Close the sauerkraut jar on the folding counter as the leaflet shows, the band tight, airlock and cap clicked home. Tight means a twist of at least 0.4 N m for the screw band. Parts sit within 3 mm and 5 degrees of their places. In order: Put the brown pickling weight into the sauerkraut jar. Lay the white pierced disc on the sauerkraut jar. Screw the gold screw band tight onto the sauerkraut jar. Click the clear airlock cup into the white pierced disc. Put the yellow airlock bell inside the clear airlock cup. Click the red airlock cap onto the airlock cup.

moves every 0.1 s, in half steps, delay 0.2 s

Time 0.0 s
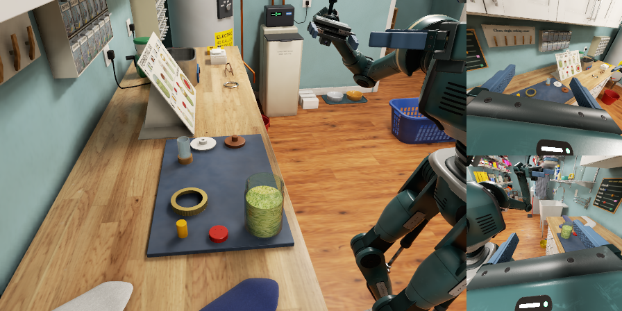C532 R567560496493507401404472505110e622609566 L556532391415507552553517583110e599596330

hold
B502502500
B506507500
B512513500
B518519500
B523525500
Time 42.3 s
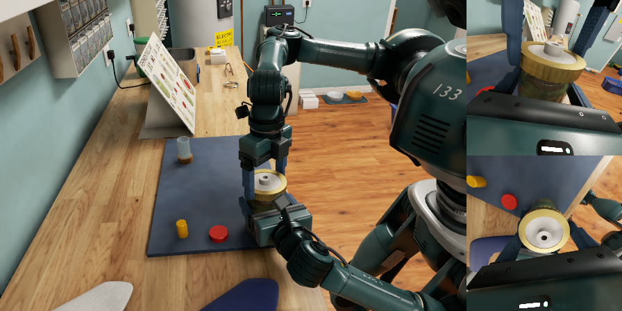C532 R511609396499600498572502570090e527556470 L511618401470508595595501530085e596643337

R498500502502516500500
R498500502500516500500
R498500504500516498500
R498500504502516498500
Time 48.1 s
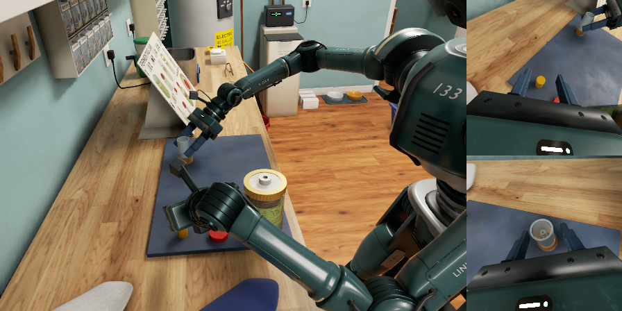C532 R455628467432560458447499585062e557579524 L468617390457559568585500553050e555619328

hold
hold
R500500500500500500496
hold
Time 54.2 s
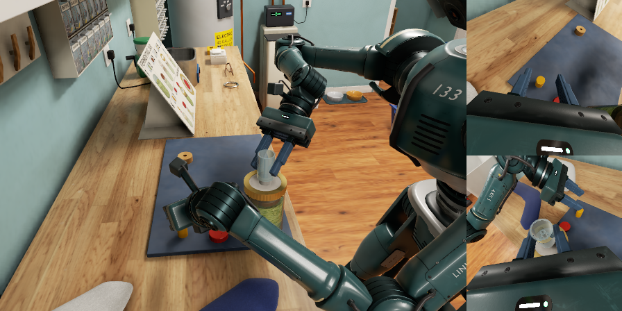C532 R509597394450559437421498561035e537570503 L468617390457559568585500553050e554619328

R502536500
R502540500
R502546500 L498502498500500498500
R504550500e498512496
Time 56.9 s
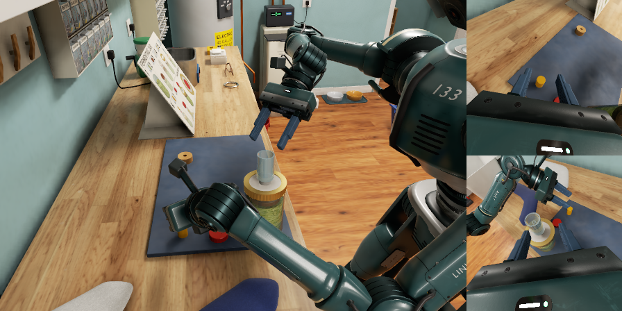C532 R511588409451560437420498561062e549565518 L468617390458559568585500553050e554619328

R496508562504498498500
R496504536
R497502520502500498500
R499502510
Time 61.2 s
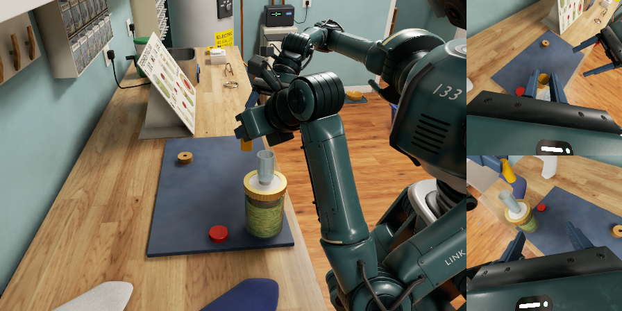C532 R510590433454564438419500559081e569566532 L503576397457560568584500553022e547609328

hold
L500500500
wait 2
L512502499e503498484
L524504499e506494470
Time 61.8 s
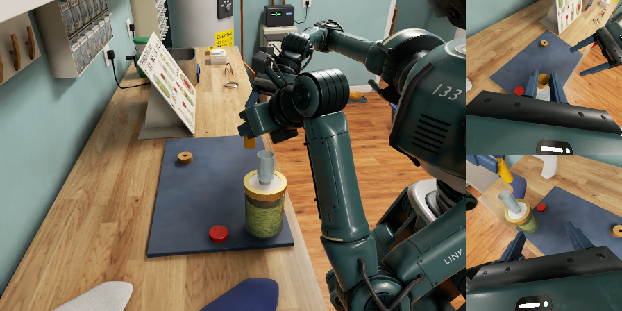C532 R510590433454564439420500559081e569566532 L504575398457560568585500553022e546608328

L530506500e508498474
L528508500e509504489
L522510499
L516510499498500500500
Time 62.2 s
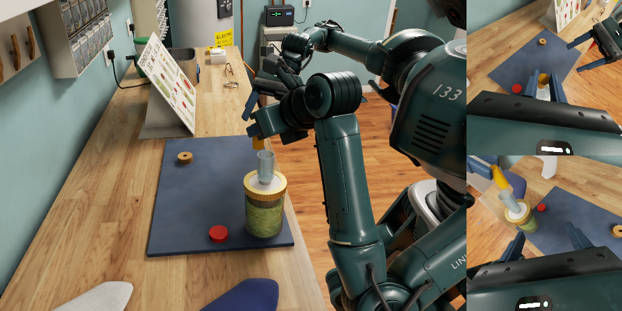C532 R510590433454564439420500559081e569566532 L509576398457560568585500553022e547608324

L510510499
L506512500
L504516500
L502520500
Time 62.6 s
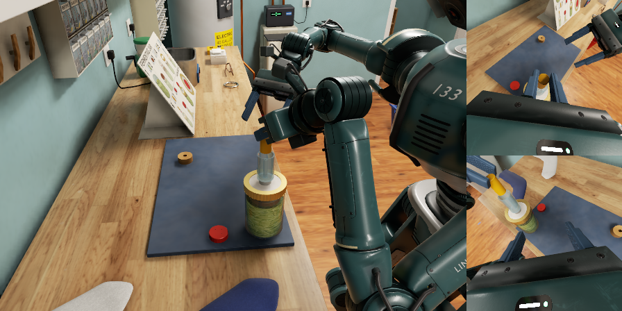C532 R510590433454564438419500559081e569566532 L512578397457560567585501553022e549609323

L500524500
L500524500
L500524500
L500522500
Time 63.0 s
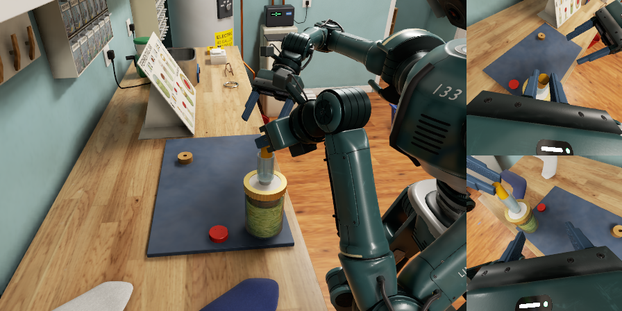C532 R510590433454564439419500559081e569566532 L513583397457560567585501553022e551612322

L500516500
L500510500
hold
hold
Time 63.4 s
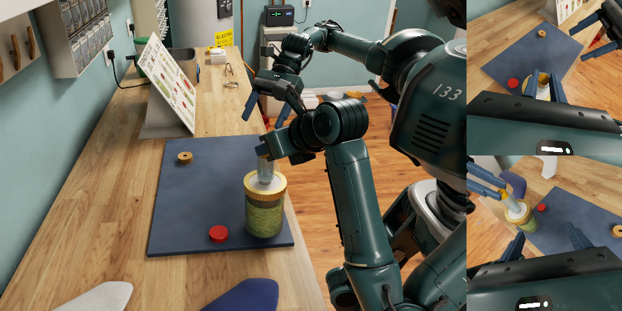C532 R510590433454564439419500559081e569566532 L513587397457560567585501553022e554615321

L500500500500500500517
hold
hold
hold
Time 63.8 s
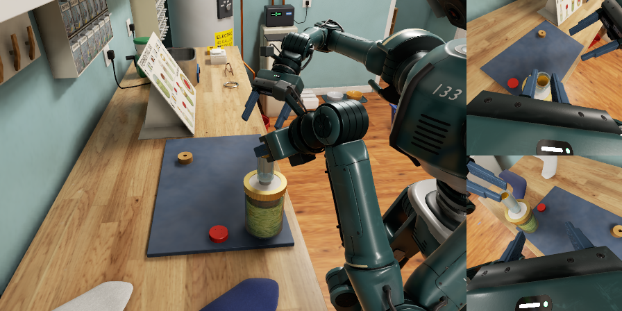C532 R510590433454564439420500559081e569566532 L513587397457560567585501553036e555616320

L498498500
L492486502500504500500
L480472505500508500530
L448472503498518500500e467468518
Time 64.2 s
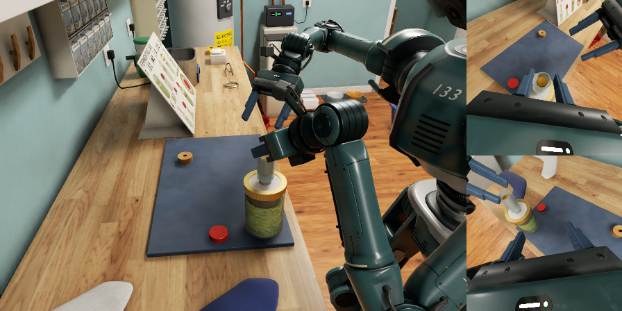C532 R510590433454564439420500559081e569566532 L512587397457560567585501553039e554616320

L418482499496528500500e465464520
L403506486496532498500
L403532474498534500500
L422566465498532500500
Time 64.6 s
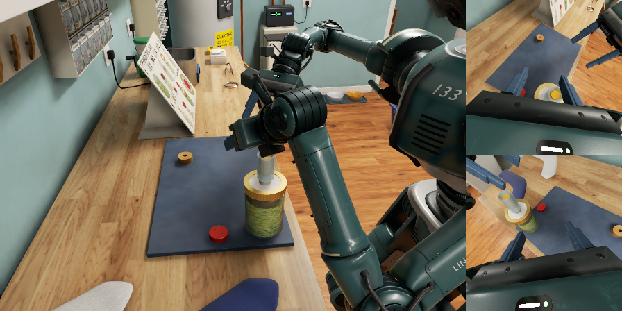C532 R510590433454564439420500559081e569566532 L500582398469562572592501539067e548609324

L446594465498528500500
L474614470498522500500e522532495
L493618476498518500500e530542496
L509614481498516500500e534542494
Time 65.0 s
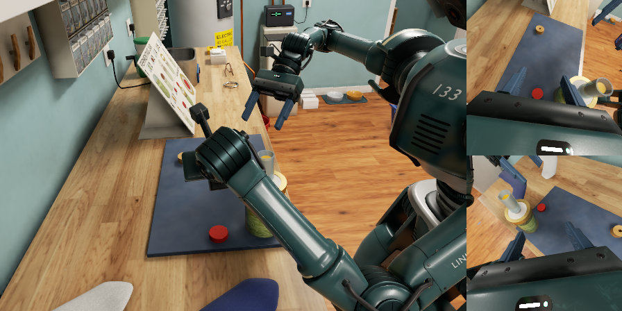C532 R510590433454564439420500559081e569566532 L485597391487563576599500517069e547607323

L515600485498512500500e533536492
L515572491498508500500e524526495
L508544495498504500500
L504524498
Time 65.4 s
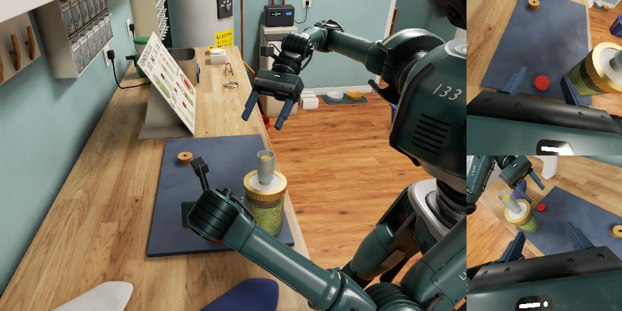C532 R510590433454564439419500559081e569566532 L487620388495564577600500506069e553615322

L502514498500502500500
L502506498
hold
hold
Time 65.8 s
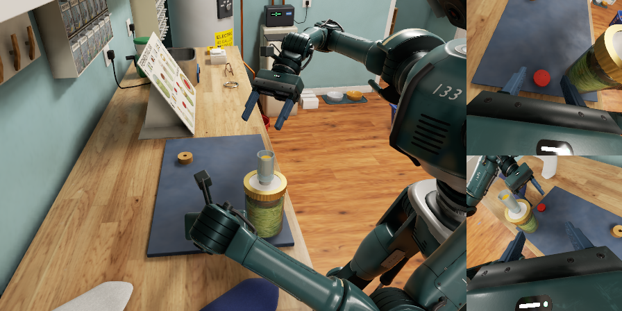C532 R510590433454564439420500559081e569566532 L487625387497564577600500504069e556618322

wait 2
L499514510
L499528518
L499538520498500500500
L499540516
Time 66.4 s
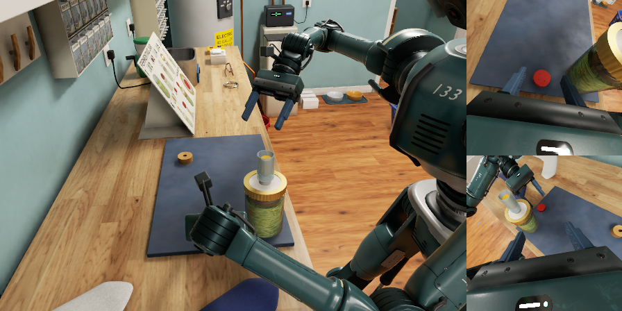C532 R510590433454564439420500559081e569566532 L487627388497564577600500504069e556618322

L501536512
L502528508
L500518504
hold
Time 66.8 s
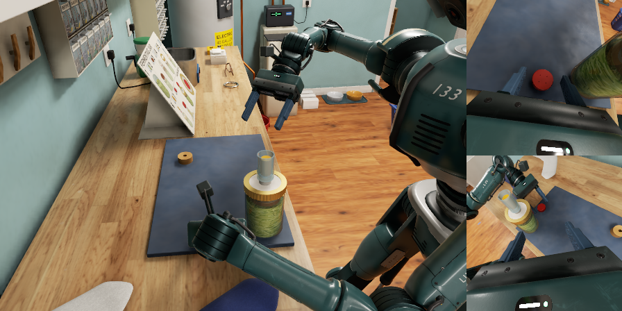C532 R510590433454564439420500559081e569566532 L487634391496565576600500504069e557620324

hold
L500502498500500500469
hold
hold
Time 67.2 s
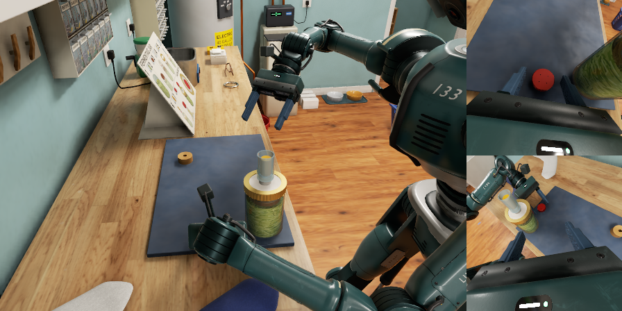C532 R510590433454564439420500559081e569566532 L487636392496565576600501504068e558621325

hold
hold
hold
hold
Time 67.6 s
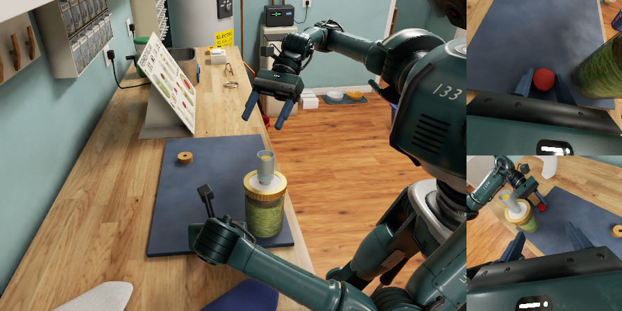C532 R510590433454564439420500559081e569566532 L487636392496564576600501504042e558621324

L500502500498500500494
hold
L500502500500500500500
hold
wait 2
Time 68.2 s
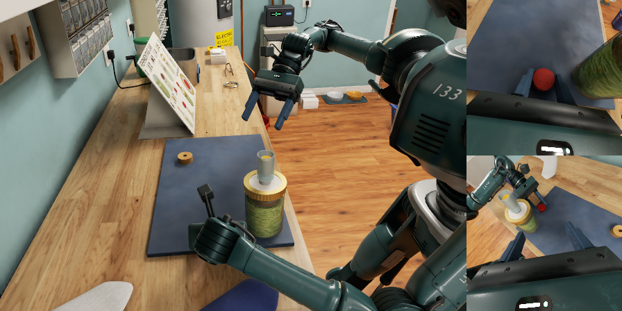C532 R510590433454564439420500559081e569566532 L487636392496564576600501504042e558621324

L498482502
L498460506500498500500
L493430514500494500500
L491412519500488500500e475480511
L493396522500486500500e471476512
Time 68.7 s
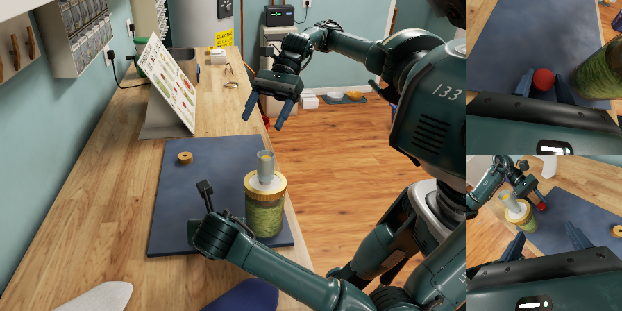C532 R510590433454564439420500559081e569566532 L487632392496565576600501505042e557620324

L499390520500486500500e471470508
L509386519502486500500e472466504
L519390517502484500500e474466504
L531394512500484500500e478468501
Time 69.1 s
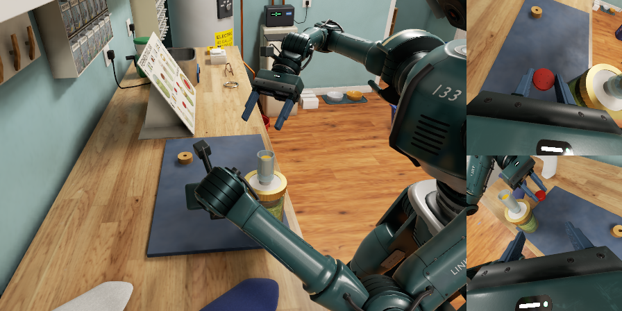C532 R510590433454564439420500559081e569566532 L486611396489565575599501514042e551614326

L544400509500484500500e482470499
L562422504500482500500e492484494
L574448501500480500500e503498488
L564476498500486498500e509508489
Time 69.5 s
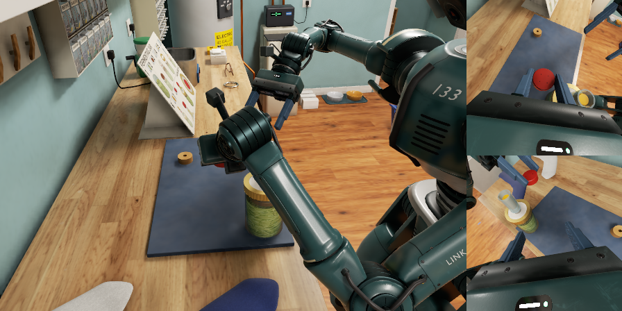C532 R510590433454564438419500559081e569566532 L493589399479565573596501526042e546607326

L544496497500492498500
L524506497500496498500
L512506499500498500500
L506502500
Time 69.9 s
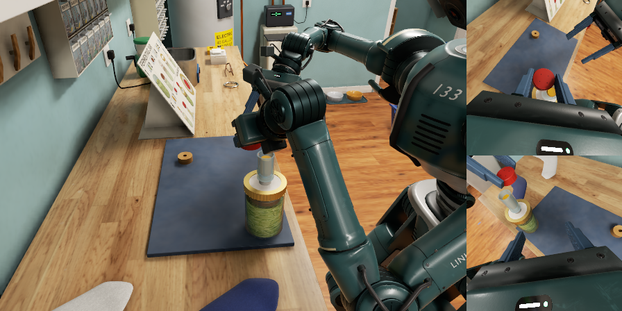C532 R510590433454564438419500559081e569566532 L506582398471565571593501537042e547608324

hold
hold
hold
hold
